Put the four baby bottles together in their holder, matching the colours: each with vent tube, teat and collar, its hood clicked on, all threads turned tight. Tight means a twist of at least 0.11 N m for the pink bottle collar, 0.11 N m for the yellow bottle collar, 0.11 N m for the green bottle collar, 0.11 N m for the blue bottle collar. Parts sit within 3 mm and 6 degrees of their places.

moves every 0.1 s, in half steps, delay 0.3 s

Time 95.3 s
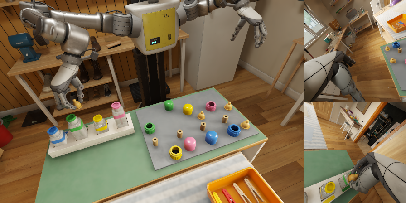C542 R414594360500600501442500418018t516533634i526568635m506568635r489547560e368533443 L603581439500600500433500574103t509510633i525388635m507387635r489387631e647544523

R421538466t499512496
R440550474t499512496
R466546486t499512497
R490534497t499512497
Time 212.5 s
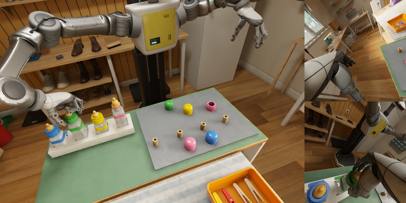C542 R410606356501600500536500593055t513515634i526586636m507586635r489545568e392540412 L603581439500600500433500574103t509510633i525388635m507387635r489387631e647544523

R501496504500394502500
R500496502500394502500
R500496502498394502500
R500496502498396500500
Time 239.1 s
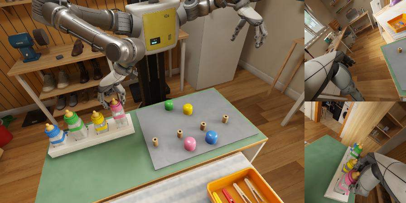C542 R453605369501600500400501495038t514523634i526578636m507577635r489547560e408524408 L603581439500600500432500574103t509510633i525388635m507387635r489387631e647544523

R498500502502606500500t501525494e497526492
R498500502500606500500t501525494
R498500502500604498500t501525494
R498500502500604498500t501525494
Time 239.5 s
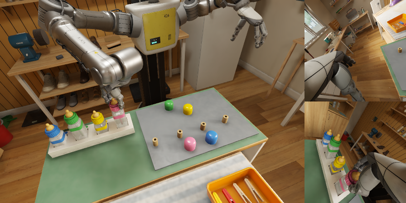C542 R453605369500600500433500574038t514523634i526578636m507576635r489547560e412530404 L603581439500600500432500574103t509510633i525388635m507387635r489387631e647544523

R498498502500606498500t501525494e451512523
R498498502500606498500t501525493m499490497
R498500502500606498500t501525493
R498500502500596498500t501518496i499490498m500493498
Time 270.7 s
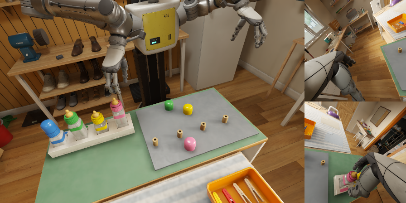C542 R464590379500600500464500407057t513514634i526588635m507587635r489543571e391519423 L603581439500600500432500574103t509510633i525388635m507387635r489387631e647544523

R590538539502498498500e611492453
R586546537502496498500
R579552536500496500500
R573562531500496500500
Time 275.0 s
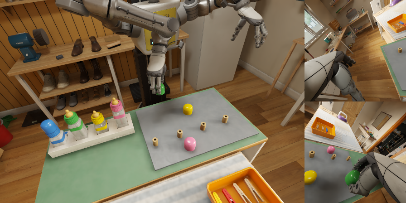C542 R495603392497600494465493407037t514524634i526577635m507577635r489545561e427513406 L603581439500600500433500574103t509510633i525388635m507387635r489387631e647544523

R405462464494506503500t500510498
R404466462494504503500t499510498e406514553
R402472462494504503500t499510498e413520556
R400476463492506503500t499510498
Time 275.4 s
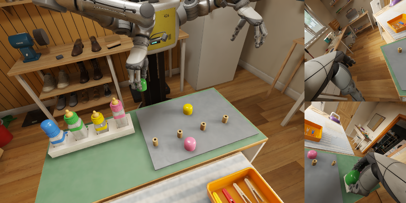C542 R475591383495599490462489408037t514524634i526577635m507577635r489547560e403514417 L603581439500600500433500574103t509510633i525388635m507387635r489387631e647544523

R398480461493506505500t499510498
R400482461493504505500t499510498
R400486461492504503500t499510498
R400488461492506503500t499510498
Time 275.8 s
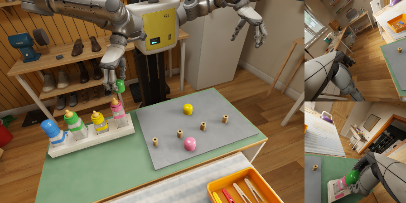C542 R456586376494599487459486410037t514524634i526577635m507577635r489547560e388518426 L603581439500600500433500574103t509510633i525388635m507387635r489387631e647544523

R398492463494506503500t499510498
R400498463494504503500t499510498
R406508464492504503500t499510498
R419516470492504503500t499510498
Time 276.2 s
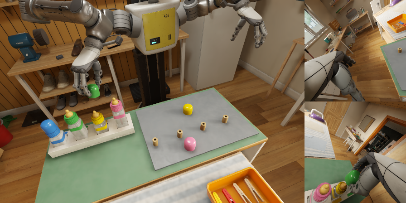C542 R431583365491598483456480412037t514524634i526577635m507577635r489547560e370529442 L603581439500600500433500574103t509510633i525388635m507387635r489387631e647544523

R449524482t499510498
R479526493t499510498m500495498
R498514500t499510498
Rt499510498
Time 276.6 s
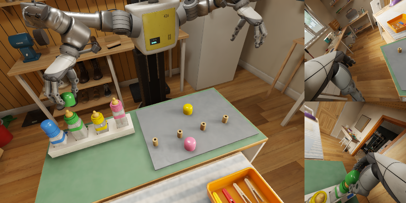C542 R414585358489597480455477414037t514524634i526577635m507577635r489547560e365534448 L603581439500600500433500574103t509510633i525388635m507387635r489387631e647544523

R503498504t499506499i499496499m500497499
Rt498506499
Rt499507499
Rt499507499
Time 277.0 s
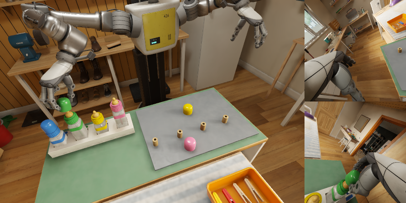C542 R411589357488597479454476414037t514524634i526577635m507577635r489547560e364535449 L603581439500600500432500574103t509510633i525388635m507387635r489387631e647544523

R503496504t499507499
R504496503t499508499
Rt499508499m500498500
Rt499508499
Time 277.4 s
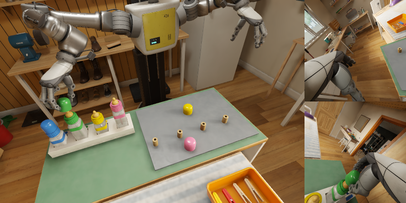C542 R411589357488597479454476414038t514523634i526577635m507577635r489547560e364535449 L603581439500600500433500574103t509510633i525388635m507387635r489387631e647544523

R501498504t498508499
Rt498507499m500497499
R501510504500500498500t498507499
R499532506t498507499
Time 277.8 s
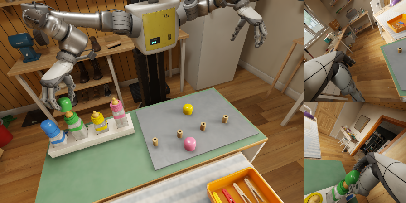C542 R411589357488597479454476414038t514523634i526577635m507578635r489547560e365535449 L603581439500600500432500574103t509510633i525388635m507387635r489387631e647544523

R499538508502500498500t498508498
R499528504t498508498
R498514500t498508498
R497506494t498508499i500496500
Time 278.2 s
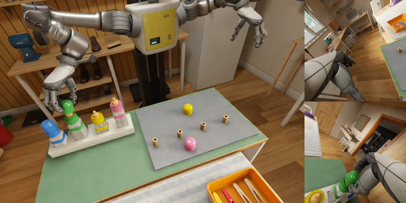C542 R411594358489597479454477414038t514523634i526577635m507577635r489547560e364535449 L603581439500600500432500574103t509510633i525388635m507387635r489387631e647544523

R495502493506500497500t498508499
R495504493521500489500t498508499
R495504493528500484500t498508498
R495504495526500484500t498508498
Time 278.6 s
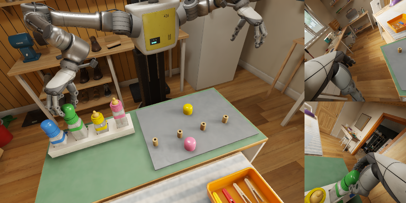C542 R411597357490598480454478414039t514522634i526578635m507577635r489547560e365535448 L603581439500600500432500574103t509510633i525388635m507387635r489387631e647544523

R498504498519500489500t498508498
Rt498508499
Rt498509499
Rt498510499i499495499m500496499
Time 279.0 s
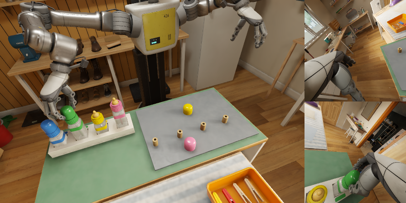C542 R410599355501600500453500412039t514522634i526578636m507578635r489547560e367534445 L603581439500600500433500574103t509510633i525388635m507387635r489387631e647544523

Rt498511498
Rt499505499i500497499m500498499
Rt500499500i501500500m500500501
Ri500501500m500501500
Rt500499500
Ri500501500m500501500
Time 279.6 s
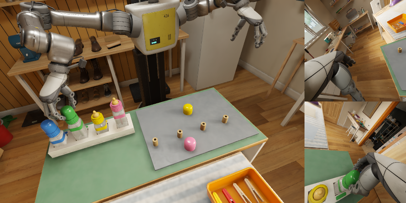C542 R410599356501600501453501412039t514523634i526578635m507578635r489547560e367534445 L603581439500600500432500574103t509510633i525388635m507387635r489387631e647544523

Rt500499500i500502500m500502500
Rt500498500i500502500m500503500
Ri500502500m500502500r500499501
Rt500499500i500502500r500498505
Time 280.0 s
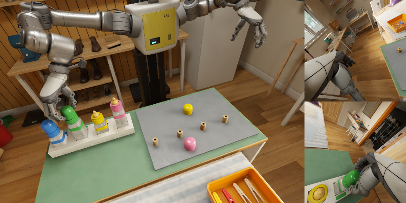C542 R410599356501600501453501412044t514520634i526581636m507581635r489547560e367534445 L603581439500600500432500574103t509510633i525388635m507387635r489387631e647544523

Ri499501500r500497507
R500492502i499501500m500501500r500498507
R502484502r500499506
R503472504
R503458504
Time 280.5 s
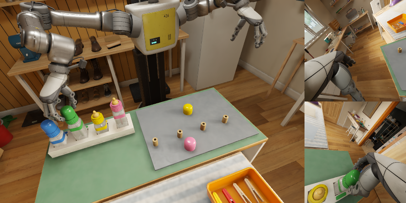C542 R410599356501600501453501412047t513519634i526582636m507582635r489544567e367534445 L603581439500600500432500574103t509510633i525388635m507387635r489387631e647544523

R503456504498500502500t501504500i500496500m500497500r500500501
R504466503t501505500i500495500m500495500
R504480503t501505500i500495500
Rt501504500i500495500m500495500
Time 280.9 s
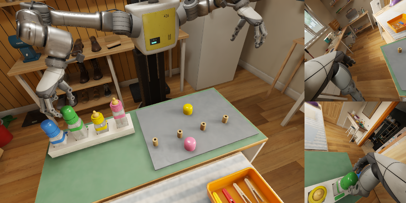C542 R410592356501600500453500412046t514520634i525582636m507582635r489543571e366533446 L603581439500600500432500574103t509510633i525388635m507387635r489387631e647544523

R500496502t501504500i500496500m500496500
Ri500496500m500495500
Rt501504500i500495500m500495500
Rt501504500i500495500m500495500
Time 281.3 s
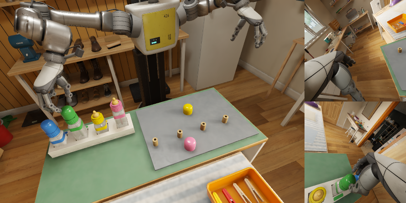C542 R411589356500600500453500412034t514525634i525575636m507576635r489543571e366533446 L603581439500600500432500574103t509510633i525388635m507387635r489387631e647544523

Rt501504500
Rt500499500i500499500m500499500
Rt500504499i500497499m500498499r500500499
Rt500501500i500499500m500499500r500500501
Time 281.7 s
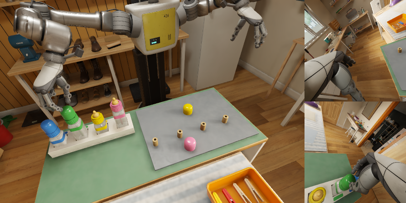C542 R411589356500600500453500412024t515530634i525570636m507570635r489543571e366533446 L603581439500600500433500574103t509510633i525388635m507387635r489387631e647544523

R501506504r500500501
R501514504t500504500i500498500m500498500r500500499
R500518502t500501500i500501500m500501500r500500499
R500520502
R501526504m500503502r500500501
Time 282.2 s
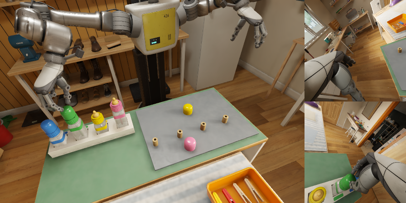C542 R411591356500600500453500412019t516532634i525567635m507567634r489543572e366533446 L603581439500600500432500574103t509510633i525388635m507387635r489387631e647544523

R501530504
R499530504t500498501
R498528502t500502499i500498499m500504503r500500499
R496518503t500506499i500496499m500503503r500500497
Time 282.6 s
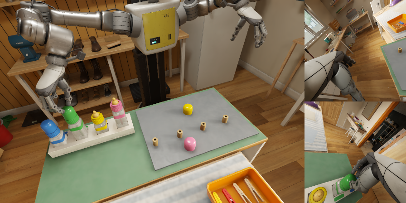C542 R411592356500600498453499412018t516533634i525569635m506566632r489543571e367533446 L603581440500600500433500574103t509510633i525388635m507387635r489387631e647544523

R496504503t500506499
R496492503t500502500i500499500m500503503r500500499
R499484504t499497500i500503500m500504503r500500501
R501484506t498490501i500509501m500507502r500500502
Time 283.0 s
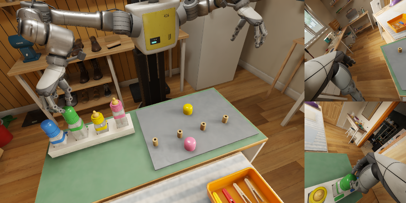C542 R411592356500600499453499412016t516535633i526567635m506568632r489543569e367533445 L603581439500600500432500574103t509510633i525388635m507387635r489387631e647545523

R501490506t498487501i500512501m500509501r500500502
Rt498488500i500511500m500510500
Rt499492500
hold
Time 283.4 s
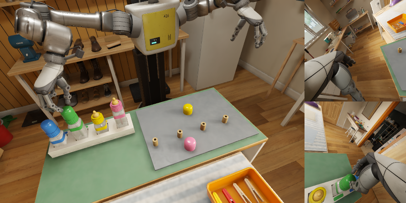C542 R411590356500600500453500412032t515527634i526575636m506575635r489543571e366533446 L603581439500600500432500574103t509510633i525388635m507387635r489387631e647544523

hold
hold
Rt500499500i500501500m500501500
R501506504i500502500
R500516502t500499500m500501500
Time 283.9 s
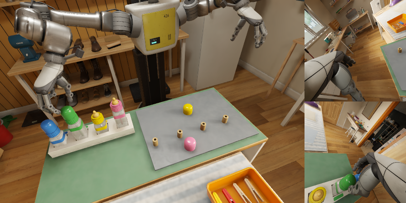C542 R411590356500600500453500412046t513519634i526582635m506582635r489543571e366533446 L603581439500600500432500574103t509510633i525388635m507387635r489387631e647544523

R500530502t500499500
R503538504
R503532504
R501520504
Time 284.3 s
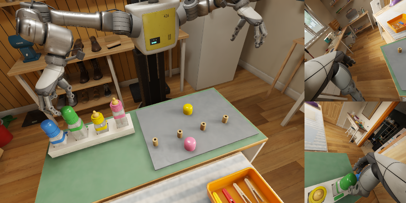C542 R411592356500600500453500412048t513519634i526583635m507583635r489543571e366533446 L603581439500600500433500574103t509510633i525388635m507387635r489387631e647544523

R501508504
hold
hold
Rt500502500i500499500m500499500
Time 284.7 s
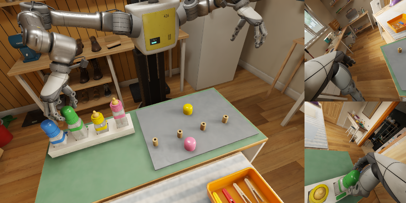C542 R411599356500600500453500412049t513518634i526584635m507583635r489543571e367534445 L603581439500600500433500574103t509510633i525388635m507387635r489387631e647544523

Rt501505500i500495500m500495500
hold
Rt501504500i500495500m500495500
Rt500499500i500495500m500501500
Rt500504500i500499500m500499500
Rt501509498i499498499m500497499r500500497
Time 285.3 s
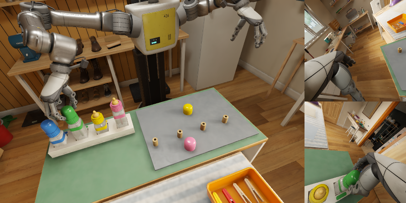C542 R411599356500600500453500412041t514522634i526579635m507579635r489543571e367534445 L603581439500600500432500574103t509510633i525388635m507387635r489387631e647544523

Rt501513497i499497499m500495498
Rt501511498i499495499r500500497
R501492504t500510498i499493499m500494498r500500497
R501486504t500510498m500494499r500500497
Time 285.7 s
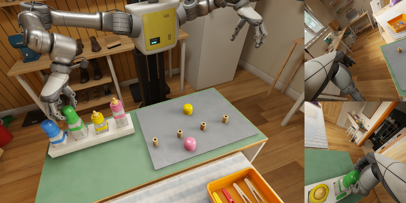C542 R411599356500600500453500412039t514524634i526579635m507579635r489544569e367534445 L603581439500600500432500574103t509510633i525388635m507387635r489387631e647544523

Rt500510498r500500497
Rt500511498i500494499r500501497
R500496502t500511498r500501497
Rt500511498r500501497
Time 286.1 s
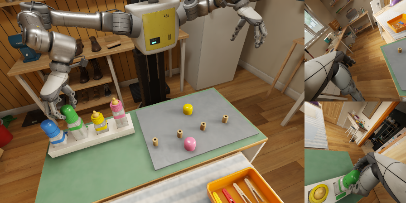C542 R411598356500600500453500412039t514523634i525578635m507579635r489544565e367534445 L603581439500600500432500574103t509510633i525388635m507387635r489387631e647544523

Rt500511498
Rt500511498r500501498
R503500504t500511498
R502504502t500511498r500502499
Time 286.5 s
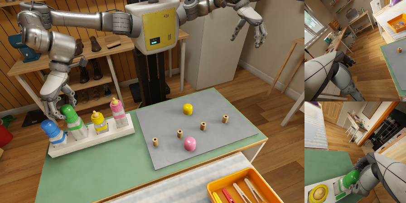C542 R411598356500600500453500412039t514523634i526578635m507579635r489545562e367534445 L603581439500600500432500574103t509510633i525388635m507387635r489387631e647544523

R500506502t500511498
R501504504t500507499i499496499m500496499r500501500
R501498504t500502500i500499500m500499500r500499500
Rt500499500i500501500m500501500
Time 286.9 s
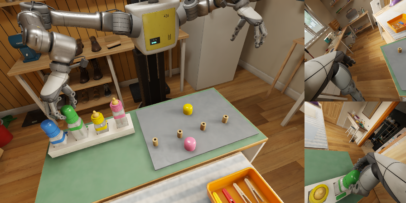C542 R411599356500600500453500412039t514523634i526578635m507579635r489546560e367534445 L603581439500600500432500574103t509510633i525388635m507387635r489387631e647544523

hold
Ri500501500m500501500
Rt500499500i500501500m500501500
R500492502t499497500i500504500m500504500
R503480504t499495500i500505500m500505500r500498504
